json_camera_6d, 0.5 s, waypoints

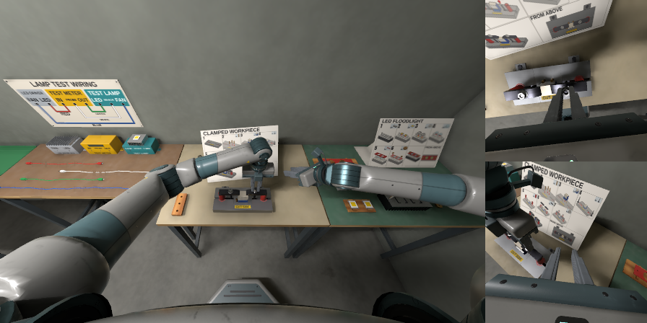R 210 45 718, -36 1 93, 86 -38 33, 28. L 62 128 775, -1 66 75, 100 0 0, 16. Base. Head 0 48. Camera 793, 0 -67 -75
{"right": {"position": [0.210, 0.045, 0.718], "rotation": [-0.355, -0.927, -0.124, 0.865, -0.376, 0.334], "gripper": 0.028}, "left": {"position": [0.062, 0.128, 0.775], "rotation": [0.000, -0.749, 0.662, 1.000, 0.004, 0.005], "gripper": 0.016}, "base": [0.000, 0.000, 0.000], "head": [-0.003, 0.838]}

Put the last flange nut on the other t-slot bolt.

{"right": {"position": [0.210, 0.045, 0.718], "rotation": [-0.355, -0.927, -0.124, 0.865, -0.376, 0.333], "gripper": 0.028}, "left": {"position": [0.062, 0.132, 0.780], "rotation": [0.000, -0.751, 0.661, 1.000, 0.005, 0.005], "gripper": 0.000}, "base": [0.000, 0.000, 0.000], "head": [-0.003, 0.838]}
